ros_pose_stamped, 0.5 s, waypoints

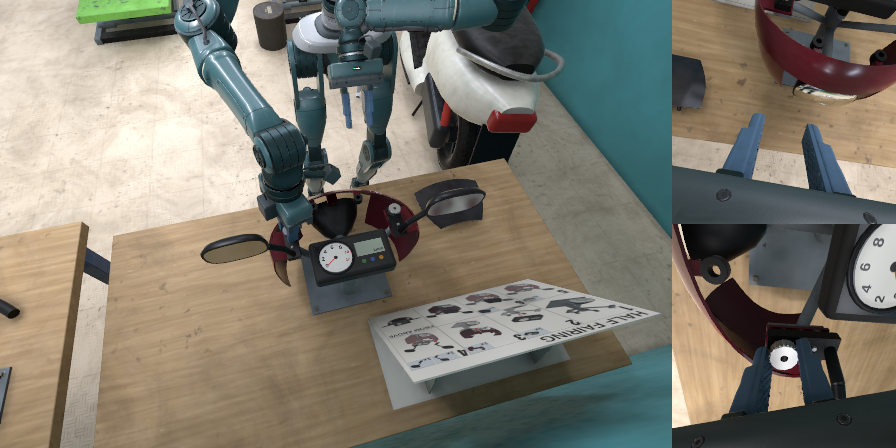R 640 -285 219, 10 -8 -99, 94 33 7, 24. L 429 -82 258, 64 -3 -77, -5 -100 0, 36. Base. Camera 947 -269 786, -46 12 -88, 24 97 1
right_pose: {position: {x: 0.6404, y: -0.2849, z: 0.2192}, orientation: {x: 0.580, y: 0.812, z: -0.004, w: 0.067}}
right_gripper: {position: 0.0241}
left_pose: {position: {x: 0.4287, y: -0.0820, z: 0.2577}, orientation: {x: 0.941, y: -0.022, z: 0.338, w: 0.009}}
left_gripper: {position: 0.0361}
base: {forward: 0.0000, left: 0.0000, turn_left: 0.000}

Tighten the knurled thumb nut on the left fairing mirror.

right_pose: {position: {x: 0.6372, y: -0.2852, z: 0.2199}, orientation: {x: 0.918, y: 0.392, z: 0.031, w: 0.058}}
right_gripper: {position: 0.0205}
left_pose: {position: {x: 0.4282, y: -0.0821, z: 0.2579}, orientation: {x: 0.941, y: -0.022, z: 0.338, w: 0.009}}
base: {forward: 0.0000, left: -0.0001, turn_left: 0.000}
